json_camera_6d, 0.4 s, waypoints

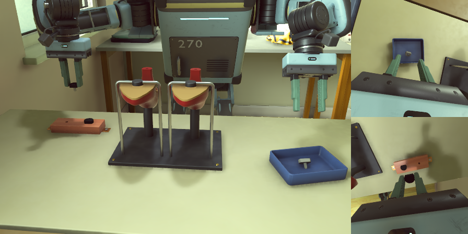R -290 -100 926, 1 92 40, -99 -4 11, 26. L 311 -25 759, -3 100 -9, -100 -2 8, 46. Base. Camera 436, -1 -91 -41
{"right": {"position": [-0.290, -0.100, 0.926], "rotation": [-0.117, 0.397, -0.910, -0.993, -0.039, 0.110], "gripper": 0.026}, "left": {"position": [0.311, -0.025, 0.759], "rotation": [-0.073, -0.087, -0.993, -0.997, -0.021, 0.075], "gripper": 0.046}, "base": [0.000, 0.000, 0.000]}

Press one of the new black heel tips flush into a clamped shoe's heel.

{"right": {"position": [-0.191, -0.187, 0.862], "rotation": [-0.126, 0.399, -0.908, -0.992, -0.029, 0.125], "gripper": 0.020}, "left": {"position": [0.311, -0.025, 0.759], "rotation": [-0.072, -0.086, -0.994, -0.997, -0.022, 0.074], "gripper": 0.046}, "base": [0.000, 0.000, 0.000]}
